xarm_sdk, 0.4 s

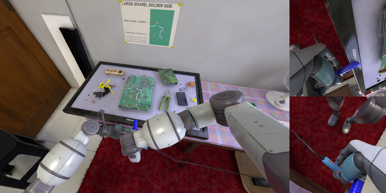R 443 42 522, 65 -9 -75, -75 11 -66, 13, tips 21 42 153, 30 74 154, 7 75 155. L 502 72 609, -2 -100 -3, -2 -3 100, 19, tips 21 -38 153, 30 -78 154, 6 -76 154. Base. Head 0 52. Camera 230 0 1315, 62 0 -78, 0 -100 0
right.set_servo_cartesian([442.5, 41.6, 522.4, -139.0, 0.4, -98.0])
right.set_gripper_position(90)
right.move_thumb(20.7, 41.8, 152.6)
right.move_index(30.5, 74.5, 153.9)
right.move_middle(6.8, 75.3, 154.7)
left.set_servo_cartesian([501.8, 71.7, 609.4, 91.8, -1.4, -1.0])
left.set_gripper_position(134)
left.move_thumb(21.1, -37.8, 152.6)
left.move_index(29.6, -78.4, 154.2)
left.move_middle(5.7, -75.6, 154.0)
base.move(0.0, 0.0, 0.0)
head.move(-0.1, 51.7)

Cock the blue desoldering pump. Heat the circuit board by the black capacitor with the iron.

right.set_servo_cartesian([473.0, 39.8, 521.4, -139.9, 0.2, -98.4])
right.set_gripper_position(0)
right.move_thumb(26.2, 71.3, 141.0)
right.move_index(28.8, 55.9, 147.2)
right.move_middle(6.8, 64.6, 150.0)
left.set_servo_cartesian([524.2, 70.6, 611.0, 91.7, -1.4, -0.9])
left.set_gripper_position(27)
left.move_thumb(21.0, -51.6, 148.7)
left.move_index(30.0, -69.3, 151.2)
left.move_middle(6.4, -67.8, 151.0)
base.move(0.0, -0.1, 0.0)
